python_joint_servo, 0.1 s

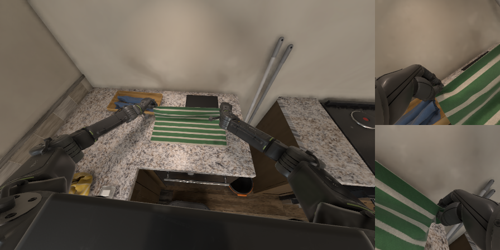R joints 46 27 -70 75 -14 -49 84, 675 -150 1021, 46 -5 -89, 88 -9 46, 0, tips 9 47 99, 19 41 103, 3 51 106, -10 41 102, -23 43 92. L joints 43 46 -64 71 20 -4 58, 662 266 1028, 43 -30 -85, -87 9 -48, 0, tips 14 -45 101, 20 -48 107, 3 -45 105, -10 -39 102, -23 -41 92. Torso joints 945. Base. Head 6 54. Camera 133 8 1605, 57 6 -82, 10 -100 0
right.servo_j([0.803, 0.472, -1.214, 1.300, -0.237, -0.855, 1.470])
right.gripper.move(0.000)
right.move_thumb(0.009, 0.047, 0.099)
right.move_index(0.019, 0.041, 0.103)
right.move_middle(0.003, 0.051, 0.106)
right.move_ring(-0.010, 0.041, 0.102)
right.move_little(-0.023, 0.043, 0.092)
left.servo_j([0.745, 0.807, -1.117, 1.231, 0.347, -0.072, 1.020])
left.gripper.move(0.000)
left.move_thumb(0.014, -0.045, 0.101)
left.move_index(0.020, -0.048, 0.107)
left.move_middle(0.003, -0.045, 0.105)
left.move_ring(-0.010, -0.039, 0.102)
left.move_little(-0.023, -0.041, 0.092)
torso.move(0.945)
base.move(0.000, 0.000, 0.000)
head.move(0.100, 0.948)

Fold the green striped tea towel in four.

right.servo_j([0.808, 0.460, -1.214, 1.271, -0.234, -0.838, 1.470])
right.move_thumb(0.017, 0.066, 0.086)
right.move_index(0.016, 0.027, 0.096)
right.move_middle(0.004, 0.038, 0.100)
right.move_little(-0.023, 0.044, 0.092)
left.servo_j([0.760, 0.797, -1.136, 1.208, 0.353, -0.064, 1.021])
left.move_thumb(0.018, -0.068, 0.085)
left.move_index(0.016, -0.025, 0.096)
left.move_middle(0.004, -0.036, 0.101)
base.move(-0.001, 0.000, 0.000)
